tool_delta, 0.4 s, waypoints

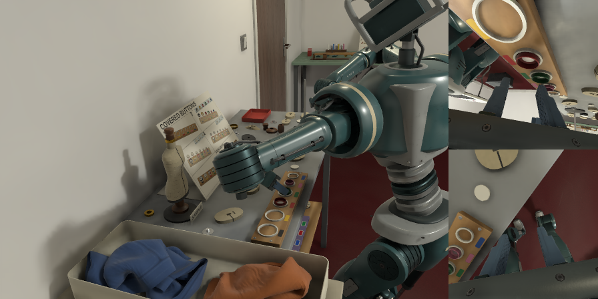R 317 557 1245, -1 100 0, 89 0 46, 43. L 125 584 1003, 60 72 36, -52 1 85, 41. Base. Camera 661, -3 40 91, 100 8 0

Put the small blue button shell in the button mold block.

R500499501499499499500 L482499481500499500497 B500499500
